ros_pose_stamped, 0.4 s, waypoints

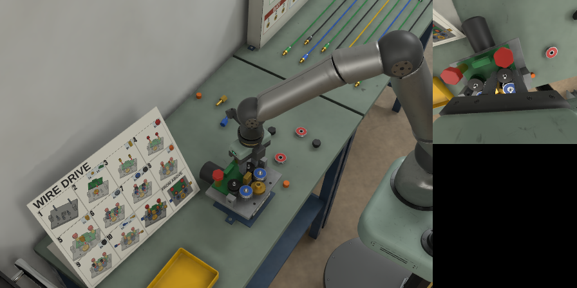R 460 263 119, 0 0 -100, -26 -97 0, 34. Base. Camera 43 991 1249, 37 -51 -78, -82 -58 -1
pose: {position: {x: 0.4601, y: 0.2629, z: 0.1191}, orientation: {x: -0.991, y: 0.131, z: -0.001, w: 0.000}}
gripper: {position: 0.0337}
base: {forward: 0.0000, left: 0.0000, turn_left: 0.000}

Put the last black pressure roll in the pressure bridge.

pose: {position: {x: 0.4602, y: 0.2629, z: 0.1188}, orientation: {x: -0.991, y: 0.131, z: -0.001, w: 0.000}}
gripper: {position: 0.0487}
base: {forward: 0.0000, left: 0.0002, turn_left: 0.000}
